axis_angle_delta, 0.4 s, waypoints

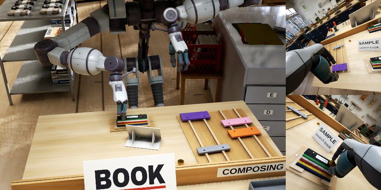R 697 -238 77, 0 0 -100, 100 -5 0, 15, tips 21 33 153, 24 82 154, 9 55 87. L 600 63 269, 0 -1 -100, -94 -34 0, 38, tips 21 -29 153, 30 -87 155, 6 -87 155. Base. Camera 2136 -361 1022, -85 14 -50, 17 99 -2

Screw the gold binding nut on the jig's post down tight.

right position: 0.0 0.0 -0.1; rotation: -0.09 0.61 -0.79 0.1; gripper: 0.0; thumb: -1.7 1.1 0.0; index: 1.7 -1.0 0.0; middle: 0.0 0.0 0.0
left position: 0.0 0.0 0.0; gripper: 3.9; thumb: 0.0 0.0 0.0; index: 0.0 0.0 0.0
base: 0.0 0.0 0.0
